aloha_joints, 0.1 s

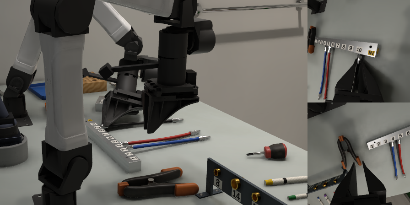R joints 19 -1 106 76 90 23, 266 -210 920, -2 0 -100, 8 100 0, 21. L joints 20 22 115 51 50 17, 265 98 821, -32 -56 -76, -9 82 -56, 12. Camera -97 -1124 1278, 36 88 -30, 93 -37 2
[0.353, 0.390, 2.003, 0.886, 0.879, 0.295, 0.16, 0.330, -0.010, 1.845, 1.325, 1.564, 0.405, 0.28]

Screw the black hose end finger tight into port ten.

[0.340, 0.385, 2.025, 0.857, 0.830, 0.258, 0.33, 0.330, -0.010, 1.845, 1.325, 1.564, 0.405, 0.28]
